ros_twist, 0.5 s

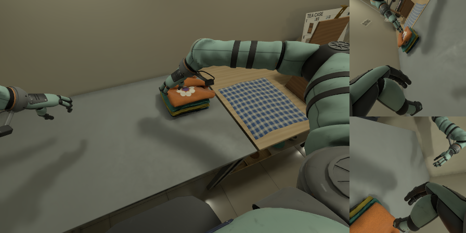R 532 -205 167, 38 -12 -92, 1 99 -13, 42, tips 13 12 105, 17 67 105, 3 67 105. L 548 194 177, 25 9 -96, -32 95 0, 42, tips 13 -13 105, 18 -66 105, 3 -68 105. Base. Head -22 48. Camera 113 -30 596, 55 -25 -80, -37 -93 3

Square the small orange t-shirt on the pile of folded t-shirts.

right_twist: {linear: {x: -0.019, y: -0.035, z: 0.001}, angular: {x: 0.20, y: -0.04, z: 0.04}}
right_gripper: {position: 0.039}
right_thumb: {thumb_x: 0.000, thumb_y: 0.003, thumb_z: 0.000}
right_index: {index_x: 0.000, index_y: -0.004, index_z: 0.000}
right_middle: {middle_x: 0.000, middle_y: -0.003, middle_z: 0.000}
left_twist: {linear: {x: 0.063, y: 0.027, z: 0.016}, angular: {x: 0.05, y: -0.17, z: -0.02}}
left_gripper: {position: 0.041}
left_thumb: {thumb_x: 0.000, thumb_y: -0.001, thumb_z: 0.000}
left_index: {index_x: 0.000, index_y: -0.001, index_z: 0.000}
left_middle: {middle_x: 0.000, middle_y: 0.000, middle_z: 0.000}
cmd_vel: {linear: {x: 0.000, y: 0.000}, angular: {z: 0.000}}
head: {pan: 0.00, tilt: 0.00}
